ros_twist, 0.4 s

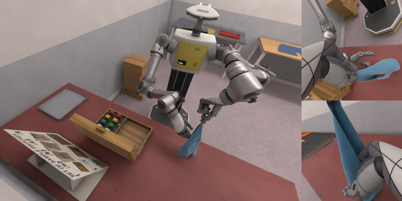R 697 89 187, -15 77 -62, 98 19 0, 29, tips 13 20 135, 16 82 136, 7 47 80, -11 44 71. L 732 90 354, 43 -8 -90, 79 52 33, 0, tips 18 -49 133, 17 -59 137, 7 -49 68, -11 -47 60. Base. Camera 1169 -109 847, -69 -10 -71, -23 97 10

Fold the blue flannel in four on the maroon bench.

right_twist: {linear: {x: -0.007, y: -0.003, z: -0.091}, angular: {x: 0.00, y: -0.01, z: 0.36}}
right_gripper: {position: 0.026}
right_thumb: {thumb_x: 0.001, thumb_y: 0.003, thumb_z: 0.000}
right_index: {index_x: 0.000, index_y: -0.004, index_z: 0.000}
right_middle: {middle_x: 0.000, middle_y: 0.000, middle_z: 0.000}
right_ring: {ring_x: 0.000, ring_y: 0.000, ring_z: 0.000}
left_twist: {linear: {x: 0.000, y: 0.000, z: 0.000}, angular: {x: 0.00, y: 0.00, z: 0.00}}
left_gripper: {position: 0.000}
left_thumb: {thumb_x: 0.000, thumb_y: 0.000, thumb_z: 0.000}
left_index: {index_x: 0.000, index_y: 0.000, index_z: 0.000}
left_middle: {middle_x: 0.000, middle_y: 0.000, middle_z: 0.000}
left_ring: {ring_x: 0.000, ring_y: 0.000, ring_z: 0.000}
cmd_vel: {linear: {x: 0.000, y: 0.000}, angular: {z: 0.000}}
